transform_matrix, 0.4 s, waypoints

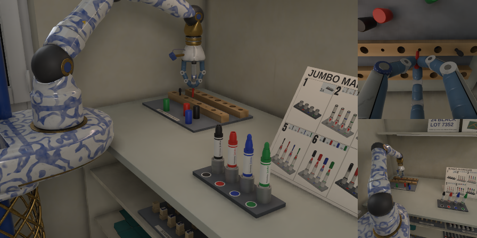R 616 111 105, 0 1 -100, 53 85 1, 5, tips 0 -11 146, 8 4 146, -10 6 147. Base. Camera -291 -1138 522, 53 78 -34, 83 -56 -1
matrix: -0.846 0.533 -0.001 0.616 0.533 0.846 0.011 0.111 0.007 0.008 -1.000 0.105; gripper: 0.005; thumb: 0.000 -0.011 0.146; index: 0.008 0.004 0.146; middle: -0.010 0.006 0.147
base: 0.000 0.000 0.000

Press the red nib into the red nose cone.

matrix: -0.846 0.534 -0.004 0.581 0.533 0.846 0.010 0.041 0.009 0.006 -1.000 0.157; thumb: 0.000 0.006 0.137; index: -0.013 -0.007 0.131; middle: 0.011 -0.007 0.131
